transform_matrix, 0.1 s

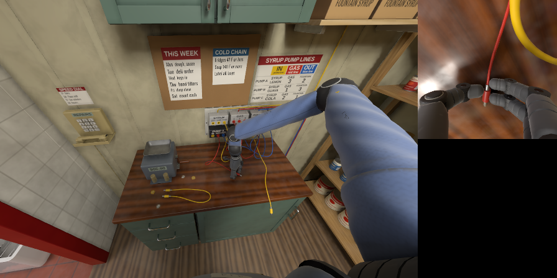R 695 -284 905, -2 -15 -99, 81 -59 8, 9, tips 0 -18 159, 15 13 160, -15 15 160. Base. Camera 142 -18 1734, 75 -10 -65, -13 -99 0
matrix: 0.590 0.807 -0.018 0.695 0.796 -0.585 -0.154 -0.284 -0.135 0.076 -0.988 0.905; gripper: 0.009; thumb: 0.000 -0.018 0.159; index: 0.015 0.013 0.160; middle: -0.015 0.015 0.160
base: 0.000 0.000 0.000

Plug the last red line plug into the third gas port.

matrix: 0.590 0.807 -0.018 0.695 0.796 -0.585 -0.154 -0.284 -0.135 0.076 -0.988 0.904; gripper: 0.000; thumb: 0.000 -0.002 0.150; index: 0.015 0.002 0.153; middle: -0.015 0.002 0.153
